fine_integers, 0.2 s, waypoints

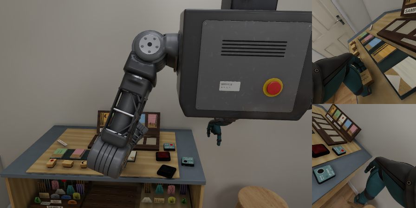R 394 -60 123, -1 0 -100, 94 34 -1, 53, tips 15 0 124, 15 93 125, 6 44 74, -10 40 66. L 272 418 29, 0 0 -100, -3 -100 0, 54, tips 15 -12 124, 24 -81 125, 6 -81 125, -10 -41 62. Base. Camera -620 209 652, 95 3 -33, 4 -100 2
39353,-6024,12272,-18037,-25575,61,5322,1517,20,12449,1521,9328,12535,633,4357,7448,-1000,4049,6638,27246,41785,2899,31367,-504,-1,5367,1453,-1203,12443,2374,-8054,12523,580,-8085,12547,-1023,-4145,6208,0,0,0

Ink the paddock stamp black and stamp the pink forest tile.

39372,-6007,12275,-18040,-25578,56,5332,1508,-8,12446,1516,9334,12531,635,4404,7372,-1001,4043,6646,27255,42103,6233,31352,-1314,-1,5289,1541,-1266,12449,2376,-7991,12523,661,-8043,12553,-1023,-4045,6608,-1,2,-1
